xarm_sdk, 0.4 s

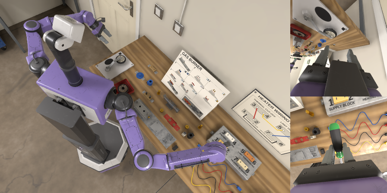R 58 -757 187, 16 -8 -98, -48 -87 -1, 28. L 575 143 177, 10 -64 -76, 99 15 1, 60. Base. Camera -275 -451 1250, 44 13 -89, 40 -92 7
right.set_servo_cartesian([58.3, -756.5, 187.4, -179.4, -10.5, -29.1])
right.set_gripper_position(257)
left.set_servo_cartesian([575.3, 143.4, 176.8, 179.5, 40.2, 98.3])
left.set_gripper_position(543)
base.move(0.0, 0.0, 0.0)

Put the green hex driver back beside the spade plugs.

right.set_servo_cartesian([47.9, -757.1, 186.5, -180.0, -10.0, -30.5])
right.set_gripper_position(106)
left.set_servo_cartesian([575.9, 143.6, 176.6, 179.6, 40.2, 98.4])
